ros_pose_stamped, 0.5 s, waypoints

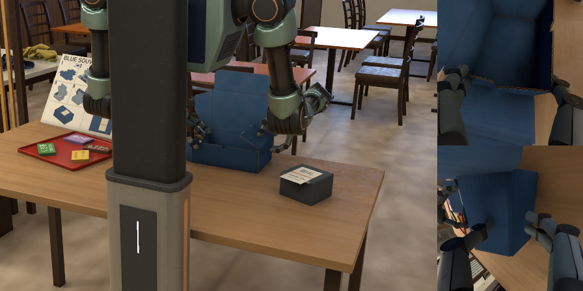R 480 -129 92, 1 66 -75, 5 -75 -66, 48, tips 0 -35 146, 12 31 146, -12 30 147. L 454 109 69, 15 -69 -71, -98 -17 -5, 120, tips 0 68 146, 12 -70 146, -12 -69 146. Base. Camera -1281 -653 715, 88 35 -33, 38 -92 3
right_pose: {position: {x: 0.4800, y: -0.1293, z: 0.0919}, orientation: {x: -0.936, y: -0.020, z: -0.014, w: 0.351}}
right_gripper: {position: 0.0481}
right_thumb: {thumb_x: 0.0000, thumb_y: -0.0347, thumb_z: 0.1462}
right_index: {index_x: 0.0115, index_y: 0.0306, index_z: 0.1464}
right_middle: {middle_x: -0.0115, middle_y: 0.0305, middle_z: 0.1465}
left_pose: {position: {x: 0.4536, y: 0.1087, z: 0.0691}, orientation: {x: 0.702, y: -0.601, z: 0.306, w: 0.229}}
left_gripper: {position: 0.1201}
left_thumb: {thumb_x: 0.0000, thumb_y: 0.0676, thumb_z: 0.1461}
left_index: {index_x: 0.0115, index_y: -0.0703, index_z: 0.1458}
left_middle: {middle_x: -0.0115, middle_y: -0.0690, middle_z: 0.1460}
base: {forward: 0.0000, left: 0.0000, turn_left: 0.000}

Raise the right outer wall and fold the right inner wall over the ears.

right_pose: {position: {x: 0.4806, y: -0.1183, z: 0.0788}, orientation: {x: -0.948, y: -0.022, z: -0.028, w: 0.316}}
right_gripper: {position: 0.0476}
right_thumb: {thumb_x: 0.0000, thumb_y: -0.0338, thumb_z: 0.1462}
right_index: {index_x: 0.0115, index_y: 0.0309, index_z: 0.1464}
right_middle: {middle_x: -0.0115, middle_y: 0.0306, middle_z: 0.1464}
left_pose: {position: {x: 0.4511, y: 0.1076, z: 0.0608}, orientation: {x: 0.705, y: -0.597, z: 0.292, w: 0.248}}
left_gripper: {position: 0.1067}
left_thumb: {thumb_x: 0.0000, thumb_y: 0.0663, thumb_z: 0.1467}
left_index: {index_x: 0.0115, index_y: -0.0659, index_z: 0.1472}
left_middle: {middle_x: -0.0115, middle_y: -0.0671, middle_z: 0.1469}
base: {forward: 0.0000, left: 0.0001, turn_left: 0.000}
